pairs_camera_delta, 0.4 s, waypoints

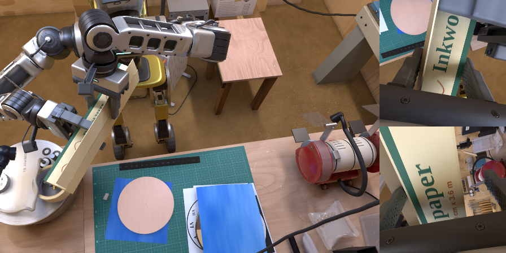R -228 23 670, 92 37 -9, -8 42 90, 110. L -210 -43 674, -19 65 73, -93 -37 9, 53. Camera 1043, 8 -42 -90

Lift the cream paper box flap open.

R: position x=+2 y=+1 z=+2 rotation rx=+0.0 ry=+0.0 rz=+0.1 grip=-3 | L: position x=+0 y=+0 z=+0 rotation rx=-0.1 ry=+0.0 rz=+0.0 grip=-3
